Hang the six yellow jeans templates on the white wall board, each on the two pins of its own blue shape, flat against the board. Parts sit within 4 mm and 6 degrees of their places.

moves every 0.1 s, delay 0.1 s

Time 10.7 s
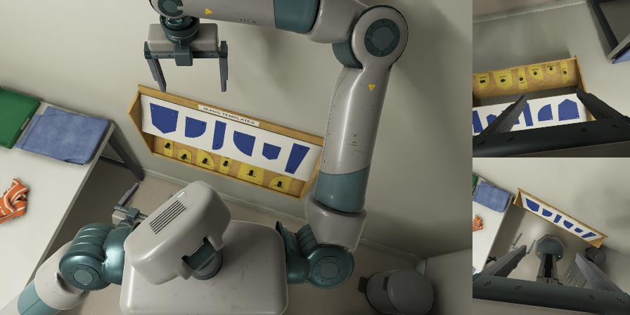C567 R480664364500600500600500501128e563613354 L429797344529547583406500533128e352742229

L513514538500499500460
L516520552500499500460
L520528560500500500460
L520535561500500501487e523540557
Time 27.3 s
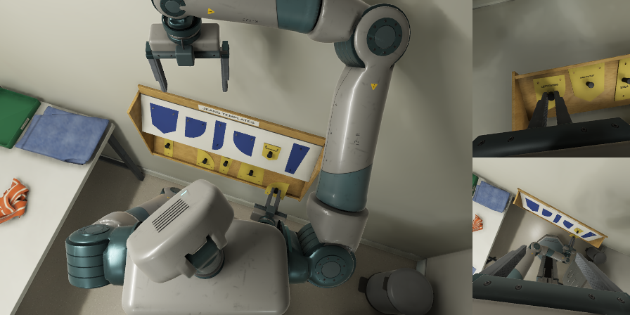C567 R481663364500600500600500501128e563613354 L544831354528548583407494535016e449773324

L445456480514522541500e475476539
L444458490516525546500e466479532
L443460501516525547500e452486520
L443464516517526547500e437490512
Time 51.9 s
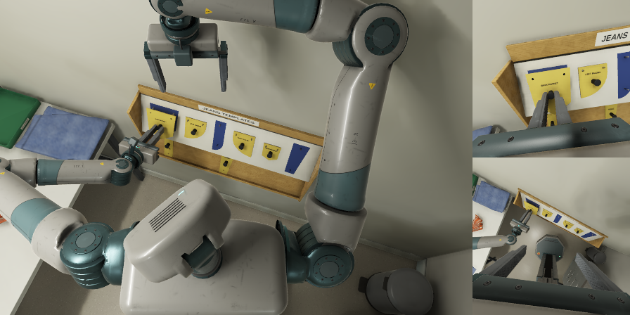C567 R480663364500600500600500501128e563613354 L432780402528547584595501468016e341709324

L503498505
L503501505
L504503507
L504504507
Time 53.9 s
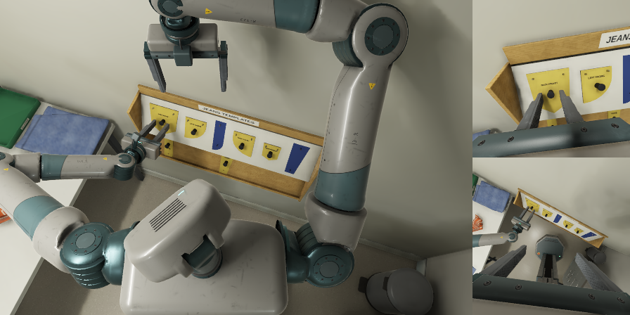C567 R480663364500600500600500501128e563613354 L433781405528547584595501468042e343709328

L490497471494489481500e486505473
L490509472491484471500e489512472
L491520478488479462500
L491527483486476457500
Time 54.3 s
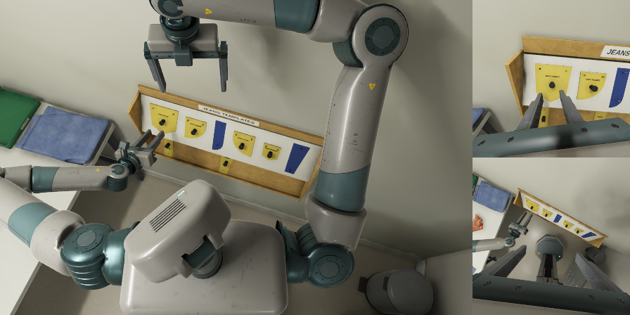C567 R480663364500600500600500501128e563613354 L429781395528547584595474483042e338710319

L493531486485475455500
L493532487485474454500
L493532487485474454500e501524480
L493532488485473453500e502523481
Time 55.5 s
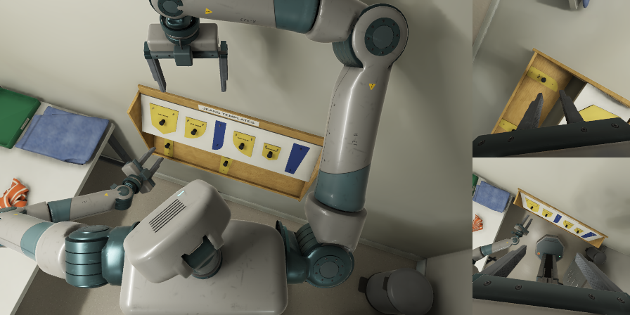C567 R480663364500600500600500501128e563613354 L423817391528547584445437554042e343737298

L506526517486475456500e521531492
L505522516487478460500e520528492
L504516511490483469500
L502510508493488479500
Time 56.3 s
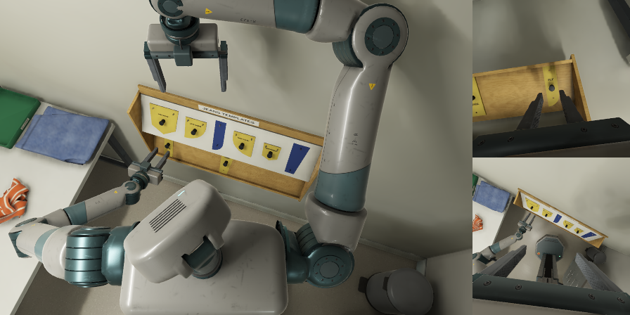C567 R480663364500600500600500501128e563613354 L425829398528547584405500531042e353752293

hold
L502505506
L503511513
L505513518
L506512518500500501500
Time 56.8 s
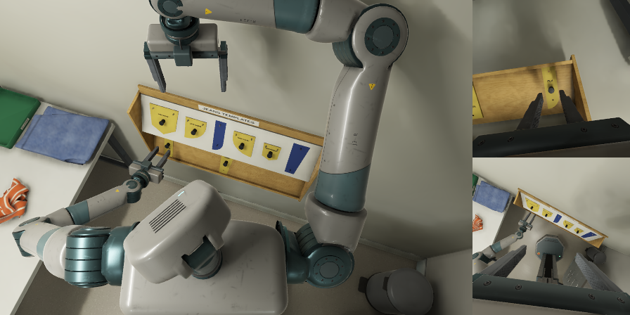C567 R480663364500600500600500501128e563613354 L426831401528547584405500532042e354754294

L506510516
L505508513
L504505509
L503502506
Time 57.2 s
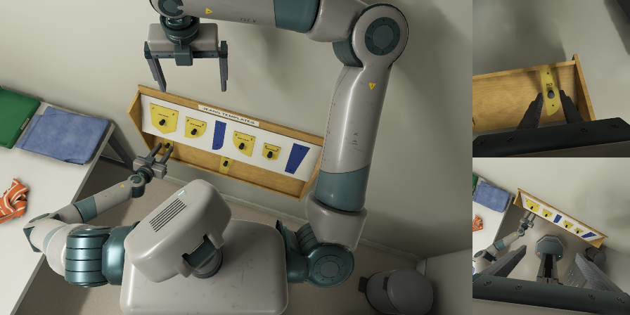C567 R480664364500600500600500501128e563613354 L428835407528547584405499532042e359758298

L502501503
hold
hold
hold
L501499499501500500460
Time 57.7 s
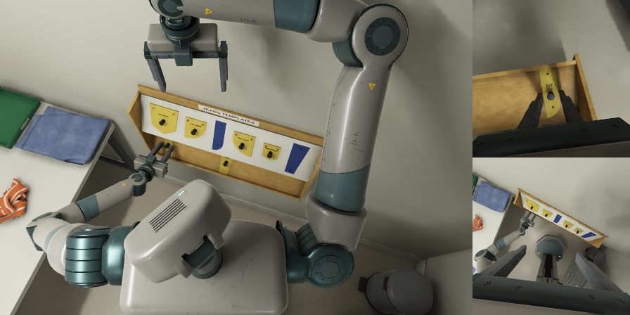C567 R480663364500600500600500501128e563613354 L428836409527547584405499532042e361758299

L501499499501500500460
L501499499500500500460
hold
hold
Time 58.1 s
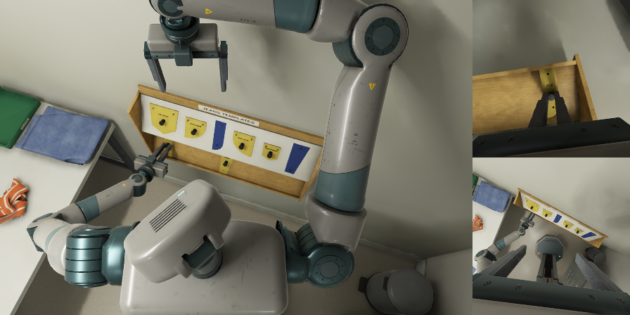C567 R480663364500600500600500501128e563613354 L428836408528547584405499532016e361759298

hold
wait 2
L499493492e493494500
L496487484e486489495
L493479472501501502500e478483487
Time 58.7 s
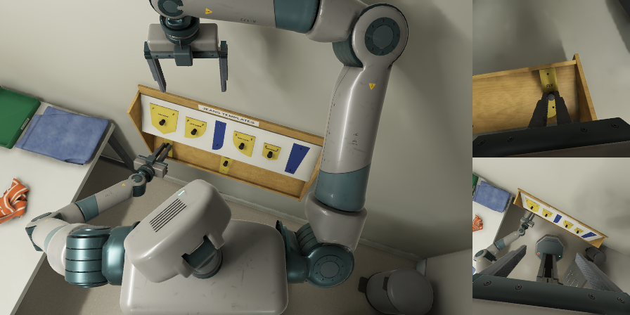C567 R480664364500600500600500501128e563613354 L428835407527547584405499532016e360758299

L493474462502503504500e474479481
L498470455505507512500
L504470452507513521500
L510469452511519533500
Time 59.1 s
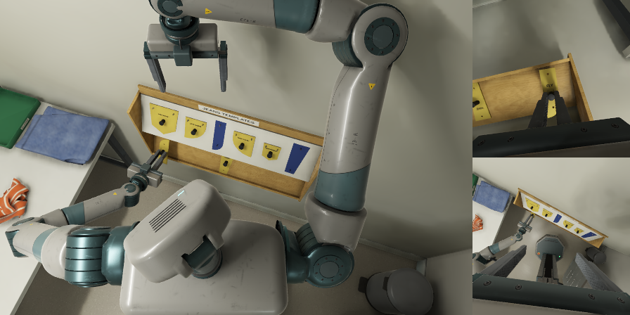C567 R480663364500600500600500501128e563613354 L426826394528547584407490536016e351751293

L513470453514523541500
L519468458516526545500e487480506
L526467464516527547500
L534466475516527548500
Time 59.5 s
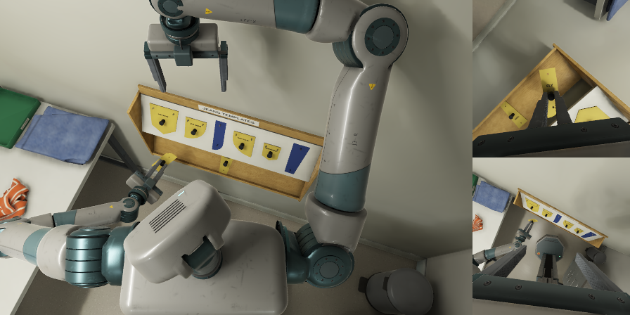C567 R480663364500600500600500501128e563613354 L430815378528547584438442553016e344743291

L542466486516527548500
L547466496516527548500e518508538
L549467501516527549500e523509546
L549468503516527549500e528508551
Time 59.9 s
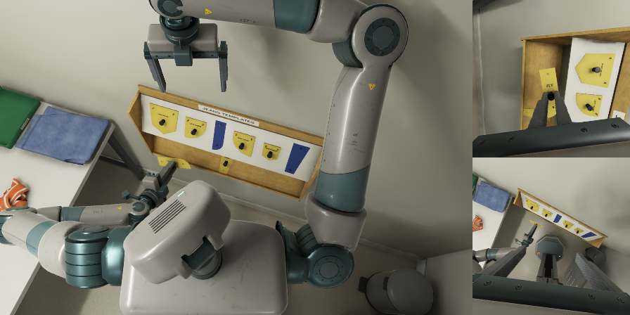C567 R480663364500600500600500501128e563613354 L445803373528547584500413548016e347742300

L549468503516527549500e532508553
L549468502516528548500e537505556
L549468502516528548500e542501560
L548468503516527549500e548496563
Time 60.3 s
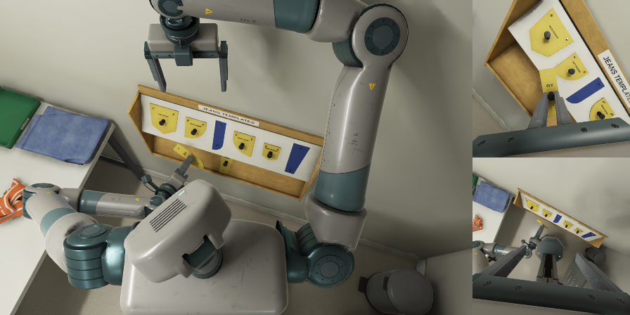C567 R480664364500600500600500501128e563613354 L462792374528547584563425520016e358745319

L548469504516527548500e554490565
L545475507515525546500
L539482510513523542500
L528491513510518533500
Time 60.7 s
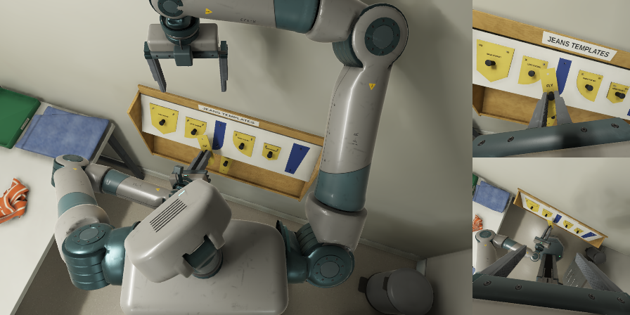C567 R480664364500600500600500501128e562613354 L478782376528547584595473483016e376743341

L518497513507513522500
L509502510504507511500
L504502506
L501501504500500501500
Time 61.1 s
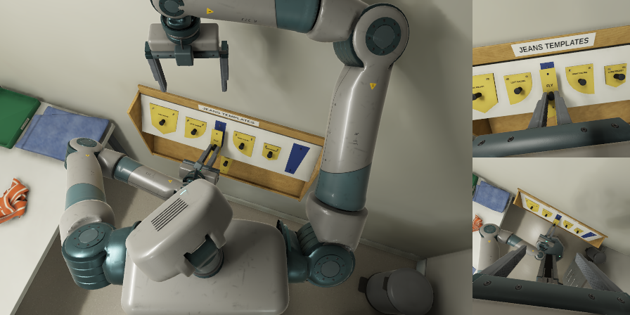C567 R480664364500600500600500501128e562613353 L485782381528547584595500468016e387738352

L501500502
L502500501
hold
hold
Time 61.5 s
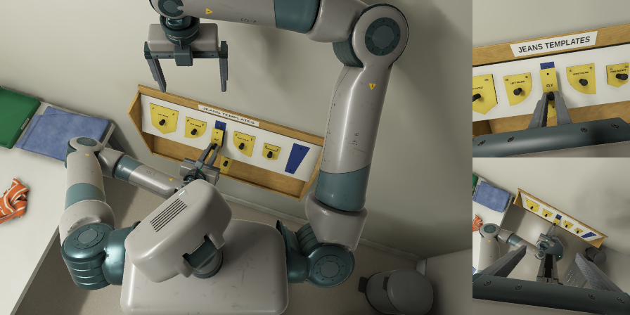C567 R480663364500600500600500501128e562613353 L485782382528547584595500468016e387737352

hold
L501496501
L503492504
L504490507501501501500
L504492507
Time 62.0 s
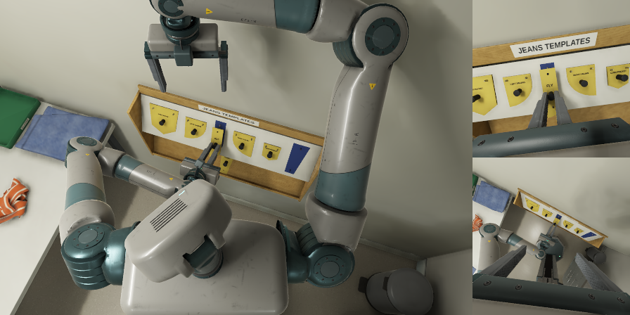C567 R480663364500600500600500501128e563613353 L485781383528547584595500468016e387737353

L503495506
L502498505
L502501506
L503503507
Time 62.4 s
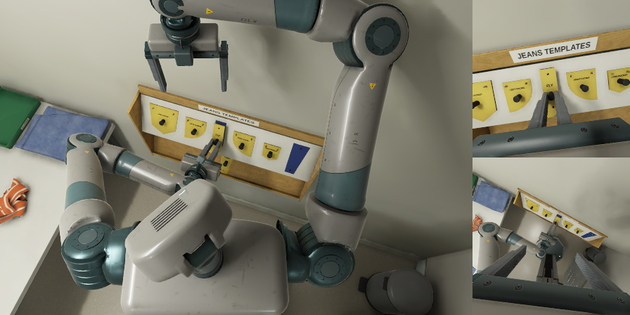C567 R480664364500600500600500501128e563613353 L486779385528547584595501467016e388735354

L504504508
L504504507
L504503507
L503503506
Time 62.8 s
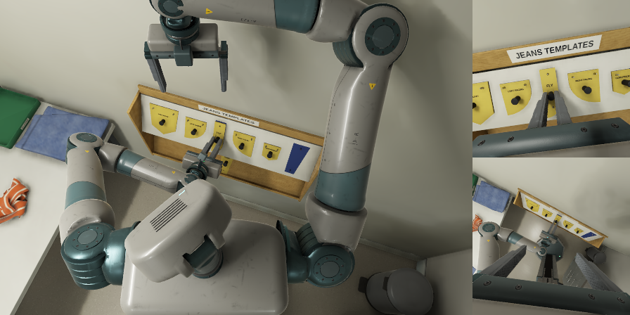C567 R480663364500600500600500501128e562613354 L487781388528547584595501468016e388734355

hold
L502501502
hold
hold
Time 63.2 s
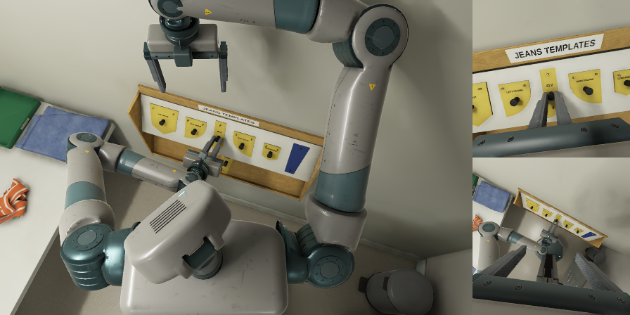C567 R480663364500600500600500501128e562613354 L487781390528547584595501468016e388734355

L502501502500500500526
hold
hold
hold
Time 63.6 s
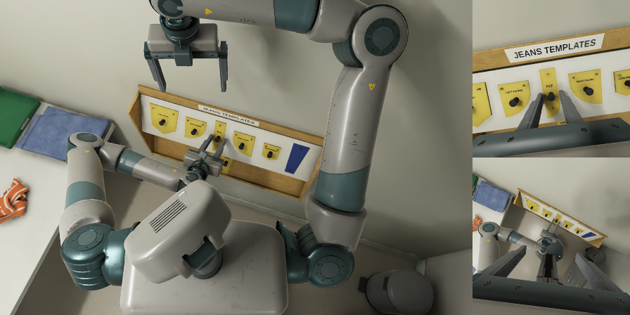C567 R480664364500600500600500501128e562613354 L488782390528547584595501468042e389734355

L500498496
L497494489e498496501
L494490481
L491489471
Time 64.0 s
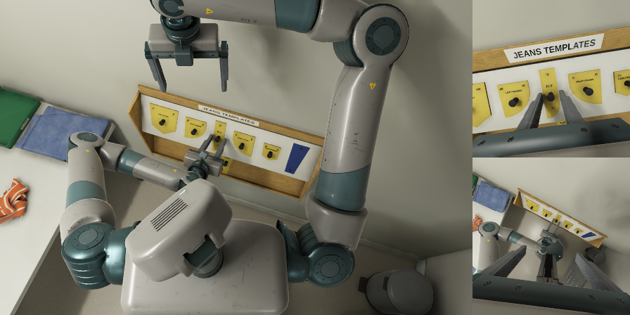C567 R480663364500600500600500501128e563613353 L488781389528547584595501468042e389734355

L490495464
L492514463
L495533466
L498554468e504534477
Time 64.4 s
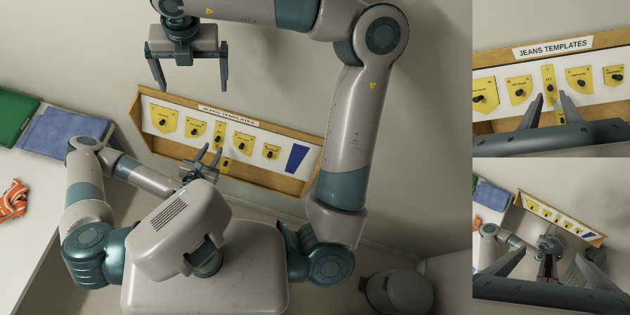C567 R480664364500600500600500501128e563613354 L484780379528547584595501467042e387737352

L501565470e507535475
L504571479e510533477
L507571490e513528480
L509566505e515521488
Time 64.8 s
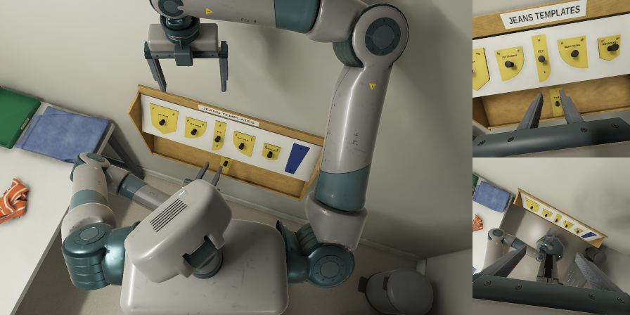C567 R480663364500600500600500501128e563613354 L484802368528547584595501468042e389750343

L511558514e517515494
L510545519
L509534517
L506522513
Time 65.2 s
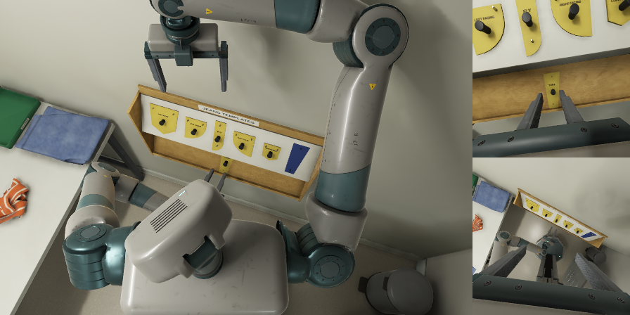C567 R480663364500600500600500501128e562613354 L487823372528546584595501468042e395757339

L504514508
hold
hold
hold
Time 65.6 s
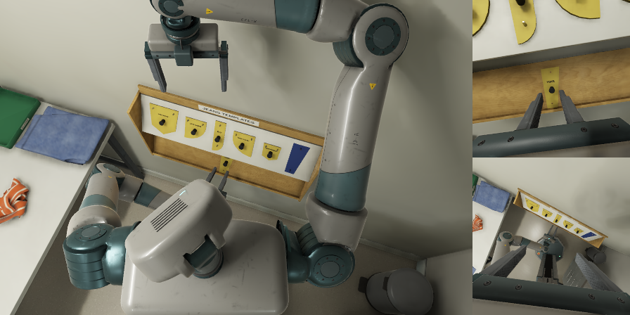C567 R480663364500600500600500501128e562613354 L489830376528547584595501468042e398758339

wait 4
L500499500
hold
hold
L503503507
L506507514
L508509519
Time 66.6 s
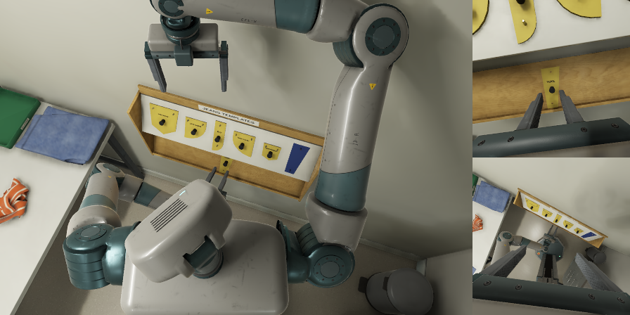C567 R480663364500600500600500501128e562613354 L489830377528547584595501468042e398758339

L509508519499500499500
L508507517
L506506514
L503505509e508498505
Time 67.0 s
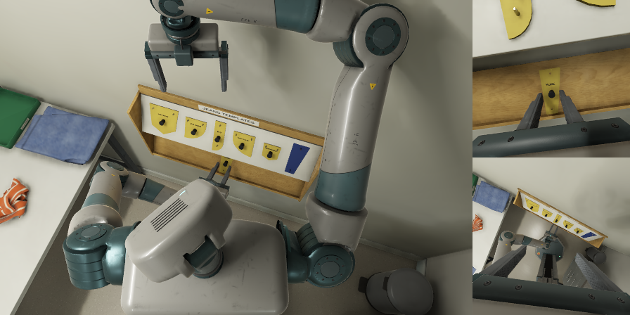C567 R480663364500600500600500501128e562613354 L492834384529547583595500468042e401758341

L502503505
L501501503
L501500501
hold
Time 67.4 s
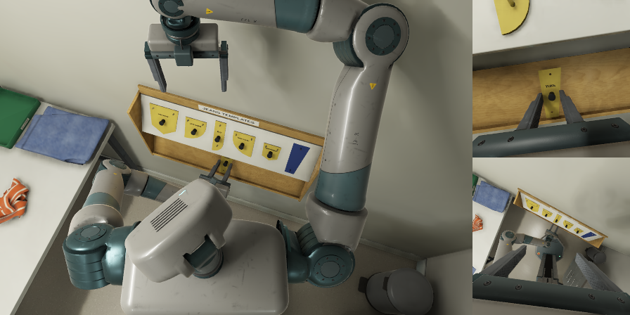C567 R480663364500600500600500501128e562613354 L493835387529547583595500468042e403758342

hold
L501499499500500500460
L501499499500500500460
L501499499500500500469
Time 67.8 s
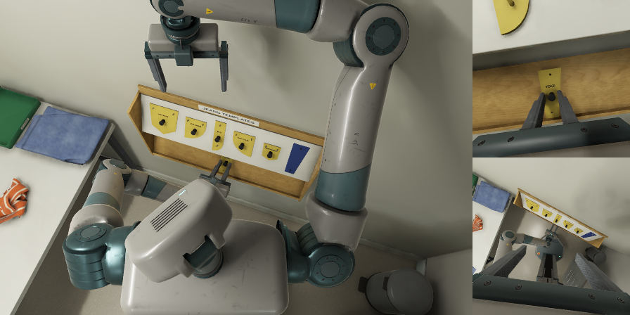C567 R480663364500600500600500501128e563613354 L493835387529547583595500467018e403758342

hold
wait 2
L498495492
L495489484
L492479470
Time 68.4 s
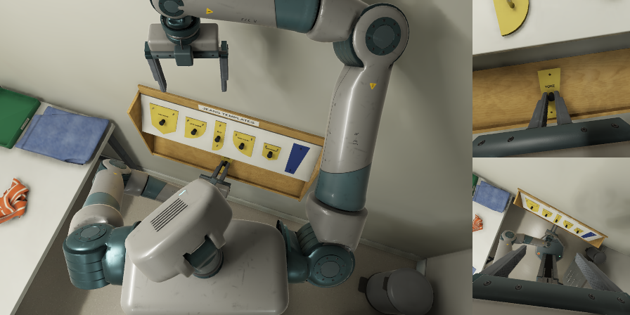C567 R480664364500600500600500501128e563613354 L493835386529548583595500467016e403758342

L492471458
L499467447e493506490
L508466442501499500500e504512489
L516466442e515517488
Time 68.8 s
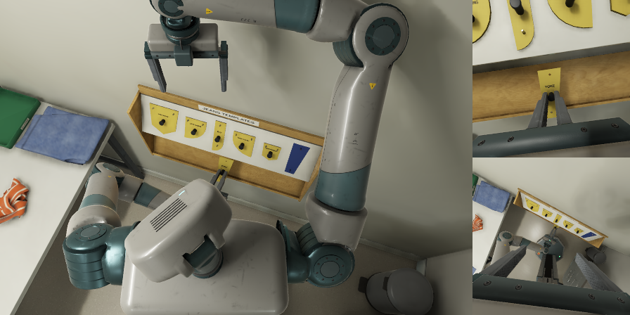C567 R480663364500600500600500501128e563613354 L491825371529548583595499467016e398758339

L522466445e521521484
L531465457e524524479
L539464470e532522482
L549463484
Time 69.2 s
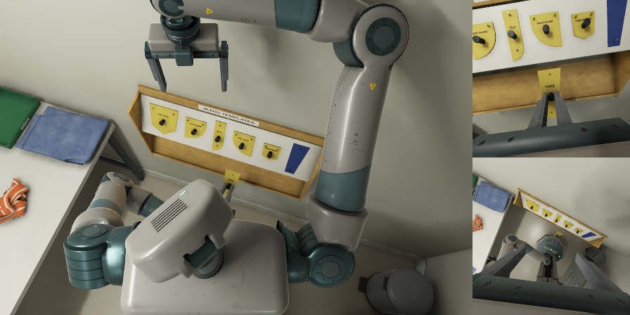C567 R480663364500600500600500501128e562613354 L499813353528548583595500468016e404765334

L556462495
L561462501
L562462502
L562461502e559504496
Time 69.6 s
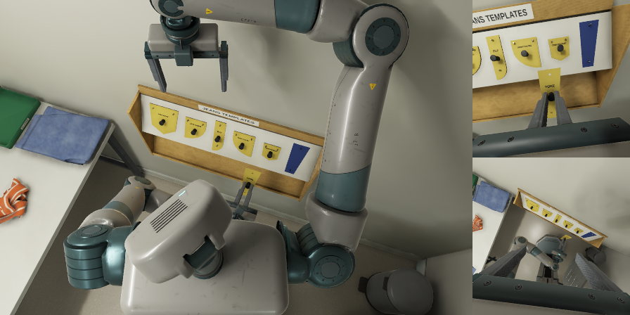C567 R480664364500600500600500501128e562613354 L519800351528547584595500468016e422770332

L561461502e558502493
L558463501e555503487
L555465503e550506479
L547473506e541508475
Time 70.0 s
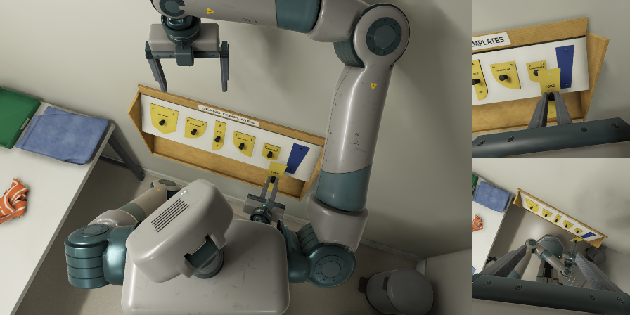C567 R481663364500600500600500501128e562613354 L541786352528548583595500469016e444771330

L539481511
L527491513e521493503
L516499513e511491511
L508502511e502496506
